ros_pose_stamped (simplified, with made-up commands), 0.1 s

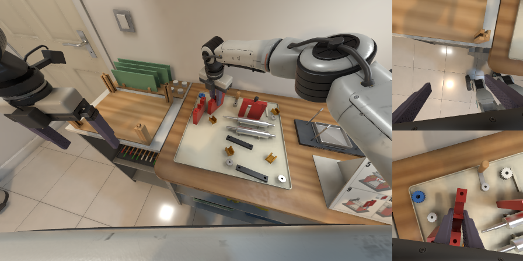R 654 -106 52, 19 -16 -97, -66 -75 0, 20. L 350 290 169, 0 0 -100, 0 -100 0, 128. Base. Camera 144 -1 491, 61 -1 -80, -2 -100 0
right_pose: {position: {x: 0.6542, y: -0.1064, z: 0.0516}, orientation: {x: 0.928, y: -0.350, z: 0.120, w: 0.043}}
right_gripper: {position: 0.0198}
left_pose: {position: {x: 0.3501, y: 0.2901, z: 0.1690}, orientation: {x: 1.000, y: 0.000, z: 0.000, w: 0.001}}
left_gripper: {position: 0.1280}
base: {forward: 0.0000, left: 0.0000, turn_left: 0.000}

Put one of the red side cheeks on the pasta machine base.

right_pose: {position: {x: 0.6544, y: -0.1073, z: 0.0798}, orientation: {x: 0.928, y: -0.351, z: 0.122, w: 0.042}}
right_gripper: {position: 0.0001}
left_pose: {position: {x: 0.3500, y: 0.2901, z: 0.1690}, orientation: {x: 1.000, y: 0.000, z: 0.000, w: 0.001}}
